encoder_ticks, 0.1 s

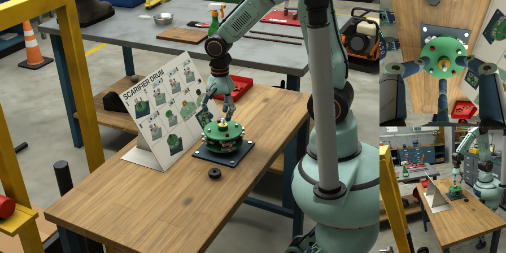R joints -5 0 128 -2 43 31, 331 29 164, 1 -1 -100, 91 -41 1, 53, tips 0 -34 146, 31 17 147, -30 17 146. Torso joints 278. Base. Camera -364 1314 975, 47 -73 -50, -86 -51 -7
1987,2051,3510,2028,2538,2396,53,0,-34,146,31,17,147,-30,17,146,278,0,0,2048

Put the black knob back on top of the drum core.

1920,2057,3520,2022,2530,2206,54,0,-34,146,31,18,147,-30,17,146,278,0,0,2048
